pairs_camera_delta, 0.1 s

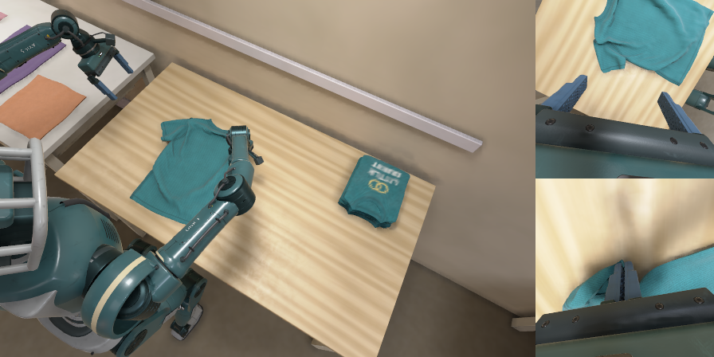R -99 -47 1180, -3 46 89, -43 80 -43, 3. L -478 -311 981, 34 51 79, -22 86 -46, 110. Base. Camera 1844, 3 -46 -89

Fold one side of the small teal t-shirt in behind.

R: position x=+3 y=+0 z=-1 rotation rx=+0.1 ry=-0.4 rz=-1.2 grip=-2 | L: position x=+4 y=+6 z=-1 rotation rx=+0.1 ry=+0.1 rz=-0.3
